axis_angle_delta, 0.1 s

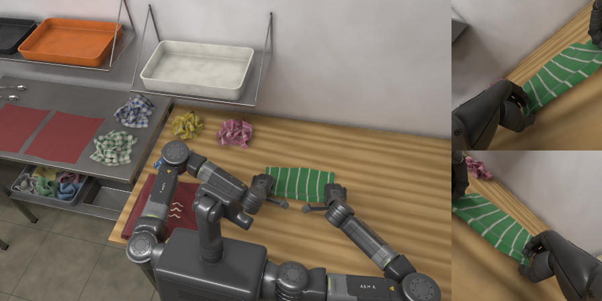R 487 -296 33, 24 4 -97, 96 13 24, 23, tips 15 28 124, 21 65 125, 4 66 125, -12 66 121, -28 68 109. L 479 -74 32, 24 -1 -97, -97 3 -24, 23, tips 15 -28 124, 21 -66 126, 4 -66 125, -12 -67 122, -28 -69 110. Base. Camera -302 -254 1293, 58 24 -78, 27 -96 -10

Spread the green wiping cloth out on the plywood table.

right position: -0.3 -0.1 1.3; rotation: -0.10 0.45 0.89 2.3; gripper: 3.1; thumb: 0.0 -0.6 0.0; index: 0.0 0.6 0.0; middle: 0.0 0.6 0.0; ring: 0.0 0.6 0.0; little: 0.0 0.6 0.0
left position: -0.3 0.0 1.3; rotation: -0.10 0.45 -0.89 2.3; gripper: 3.1; thumb: 0.0 0.6 0.0; index: 0.0 -0.6 0.0; middle: 0.0 -0.5 0.0; ring: 0.0 -0.6 0.0; little: 0.0 -0.6 0.0
base: 0.0 0.0 0.0
